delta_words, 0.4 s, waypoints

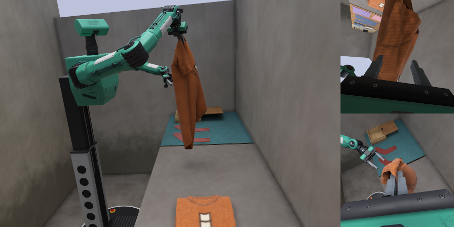R 71 -1 1544, 27 71 66, 93 0 -38, 3. L 14 296 1776, 36 32 -88, 93 0 37, 63. Base. Camera 840, -2 28 96, 100 8 0

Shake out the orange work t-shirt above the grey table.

R left 1 tipaway 0 close 3 L left 13 down 53 away 1 tipnear 8 cw 3 tipright 4 open 3 B500500500
